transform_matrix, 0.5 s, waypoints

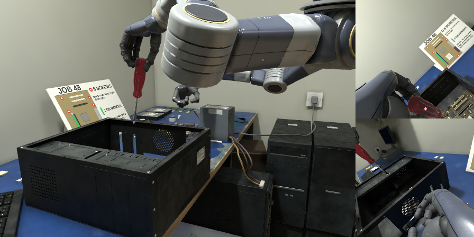R 565 -64 214, -59 58 -56, 74 67 -9, 8, tips 18 30 106, 18 64 108, 7 43 74, -10 40 66, -21 40 59. L 538 229 377, 27 1 -96, -96 6 -27, 23, tips 15 -28 125, 22 -67 126, 4 -64 126, -13 -59 121, -28 -61 109. Base. Camera 33 822 411, 53 -81 -24, -84 -55 -2
right matrix: -0.324 0.737 -0.593 0.565 0.469 0.669 0.576 -0.064 0.821 -0.091 -0.563 0.214; gripper: 0.008; thumb: 0.018 0.030 0.106; index: 0.018 0.064 0.108; middle: 0.007 0.043 0.074; ring: -0.010 0.040 0.066; little: -0.021 0.040 0.059
left matrix: -0.053 -0.960 0.275 0.538 -0.998 0.058 0.011 0.229 -0.026 -0.274 -0.961 0.377; gripper: 0.023; thumb: 0.015 -0.028 0.125; index: 0.022 -0.067 0.126; middle: 0.004 -0.064 0.126; ring: -0.013 -0.059 0.121; little: -0.028 -0.061 0.109
base: 0.000 0.000 0.000

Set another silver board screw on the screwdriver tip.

right matrix: -0.325 0.737 -0.592 0.565 0.469 0.670 0.576 -0.064 0.822 -0.091 -0.563 0.214; thumb: 0.018 0.030 0.107; index: 0.018 0.063 0.108; middle: 0.007 0.043 0.075; ring: -0.010 0.040 0.065; little: -0.022 0.040 0.059
left gripper: 0.007; thumb: 0.018 -0.052 0.117; index: 0.020 -0.046 0.118; middle: 0.005 -0.059 0.124; ring: -0.013 -0.060 0.121; little: -0.028 -0.062 0.109
base: 0.000 0.000 -0.018
